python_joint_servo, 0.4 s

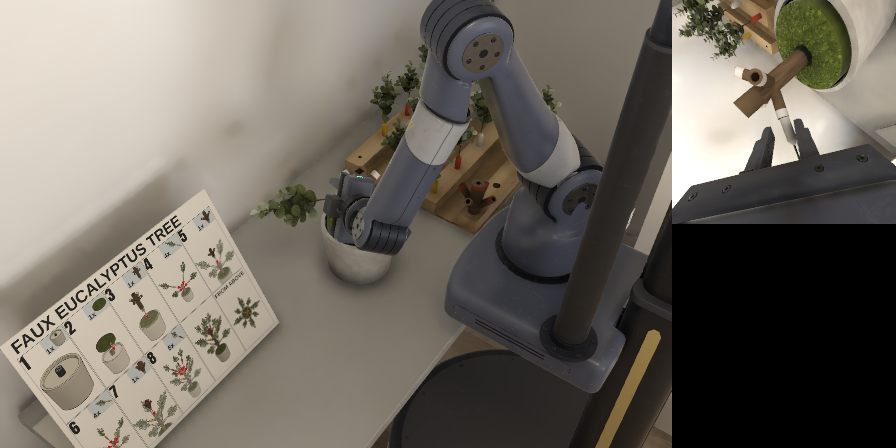R joints -56 39 117 -80 66 84, 404 152 227, 76 -49 -43, -16 51 -85, 30. Torso joints 508. Base. Camera -218 965 1173, 43 -56 -71, -80 -60 -1
arm.servo_j([-0.978, 0.682, 2.051, -1.402, 1.150, 1.473])
arm.gripper.move(0.030)
torso.move(0.508)
base.move(0.000, 0.000, 0.000)

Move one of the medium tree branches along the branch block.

arm.servo_j([-1.050, 0.619, 2.082, -1.283, 1.175, 1.445])
arm.gripper.move(0.070)
